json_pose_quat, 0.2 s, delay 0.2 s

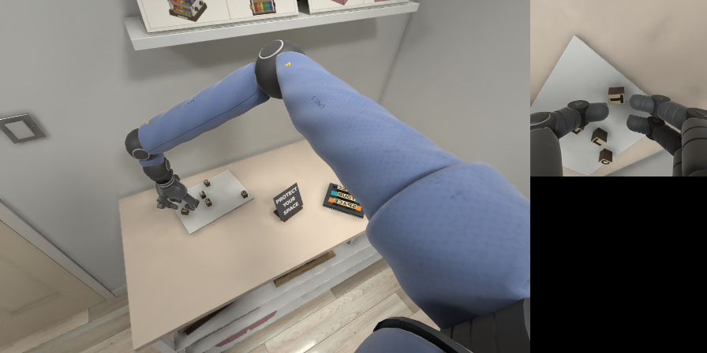R 810 89 52, 17 -9 -98, 56 83 2, 24, tips 0 -24 159, 15 23 161, -15 22 160. Camera 136 -29 810, 67 -23 -70, -32 -95 0
{"arm": {"position": [0.810, 0.089, 0.052], "rotation": [0.095, 0.293, 0.951, -0.016], "gripper": 0.024, "thumb": [0.000, -0.024, 0.159], "index": [0.015, 0.023, 0.161], "middle": [-0.015, 0.022, 0.160]}}

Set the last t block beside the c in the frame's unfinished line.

{"arm": {"position": [0.810, 0.085, 0.043], "thumb": [0.000, -0.024, 0.158]}}
